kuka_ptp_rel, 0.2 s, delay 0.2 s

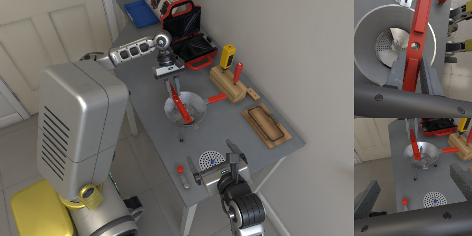R joints 52 42 -17 128 -82 78 -14, 374 -77 1149, 24 87 -43, 97 -19 16, 110. L joints 71 55 -53 86 -71 98 -65, 463 249 1008, -8 -53 -84, -99 15 1, 23. Torso joints 383. Base. Camera 108 -298 1815, 31 46 -83, 84 -54 2

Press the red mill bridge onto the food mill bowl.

R: PTP_REL {A1 -0.04, A2 0.01, A3 0.02, A4 -0.05, A5 0.02, A6 0.00, A7 -0.07}
L: PTP_REL {A1 -0.99, A2 -0.37, A3 -0.39, A4 -0.70, A5 -0.66, A6 -1.01, A7 -1.07}
L: GRIP(0.4)
